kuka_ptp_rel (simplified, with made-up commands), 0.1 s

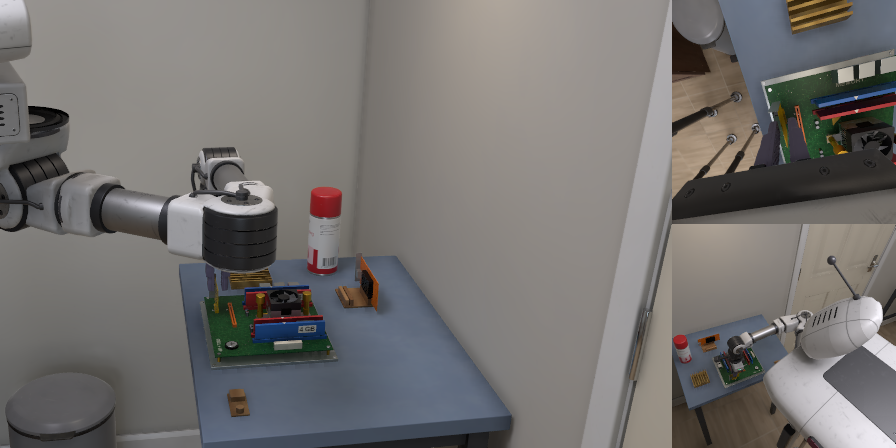R joints 58 92 -94 138 -92 82 4, 561 77 74, 2 7 -100, 97 -24 0, 13. Torso joints 611. Base. Camera 99 -1207 725, 44 82 -36, 89 -46 6

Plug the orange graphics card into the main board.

PTP_REL {A1 -0.02, A2 0.47, A3 1.15, A4 -0.16, A5 1.19, A6 0.42, A7 -0.16}
